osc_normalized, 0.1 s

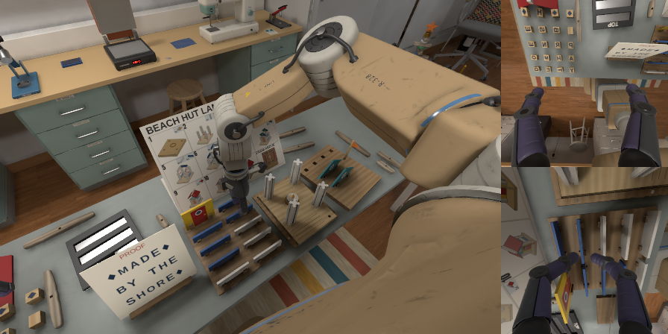R 399 -256 87, 0 0 -100, -98 21 0, 18, tips 0 -17 146, 0 17 146. L 345 222 344, 0 0 -100, 0 -100 0, 126, tips 0 75 146, 0 -74 147. Base. Head -38 48. Camera 78 -49 678, 52 -41 -75, -62 -79 0

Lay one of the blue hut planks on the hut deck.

[0.018, -0.028, -0.041, -0.001, -0.011, 0.050, 0.72, 0.000, 0.000, 0.000, 0.000, 0.000, 0.000, 0.000, 0.000, 0.000, 0.000, 0.000, 0.000, -1.00, 0.000, 0.000, 0.000, 0.000, 0.000, 0.000, 0.000, 0.000, 0.000, 0.000, 0.000]
